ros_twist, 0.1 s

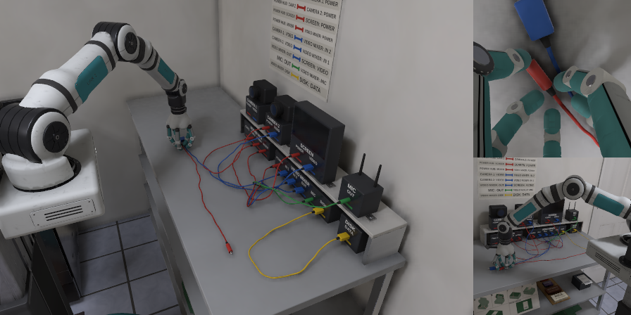R 493 494 21, 0 -2 -100, 15 -99 2, 51, tips 0 -44 147, 16 -5 147, 16 23 147, -17 23 147, -15 -5 147. Base. Camera 207 -767 755, 33 78 -53, 92 -39 0

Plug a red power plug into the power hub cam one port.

twist: {linear: {x: -0.002, y: 0.003, z: 0.002}, angular: {x: 0.00, y: 0.04, z: 0.00}}
gripper: {position: 0.051}
thumb: {thumb_x: 0.000, thumb_y: 0.000, thumb_z: 0.000}
index: {index_x: 0.000, index_y: 0.000, index_z: 0.000}
middle: {middle_x: 0.000, middle_y: 0.000, middle_z: 0.000}
ring: {ring_x: 0.000, ring_y: 0.000, ring_z: 0.000}
little: {little_x: 0.000, little_y: 0.000, little_z: 0.000}
cmd_vel: {linear: {x: 0.000, y: 0.000}, angular: {z: 0.00}}
